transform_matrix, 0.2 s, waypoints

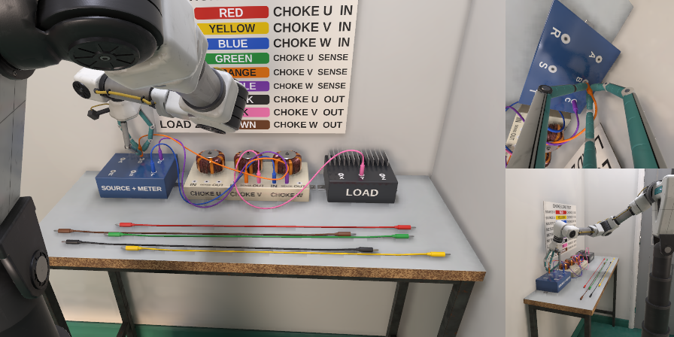R 686 -83 103, 33 -5 -94, 92 -20 33, 5, tips 0 -12 199, 6 5 199, -7 4 199. Base. Camera -383 -293 616, 86 -10 -50, -14 -99 -3
matrix: 0.206 0.922 0.327 0.686 0.978 -0.201 -0.050 -0.083 0.019 0.330 -0.944 0.103; gripper: 0.005; thumb: 0.000 -0.012 0.199; index: 0.006 0.005 0.199; middle: -0.007 0.004 0.199
base: 0.000 0.000 0.000

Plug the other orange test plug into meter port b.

matrix: 0.206 0.923 0.326 0.685 0.978 -0.200 -0.050 -0.083 0.019 0.330 -0.944 0.099; gripper: 0.010; thumb: 0.000 0.003 0.194; index: -0.015 -0.008 0.189; middle: 0.012 -0.007 0.190
